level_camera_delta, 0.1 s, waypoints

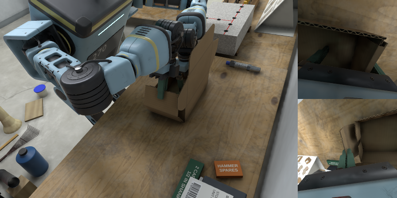R -28 523 546, -20 92 -33, 48 39 79, 2. L 86 643 740, 6 100 -4, 56 0 83, 110. Base. Camera 658, -10 70 71, 99 14 0

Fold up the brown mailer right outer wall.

R498502496502499499513 L501511501504500497500 B500501500
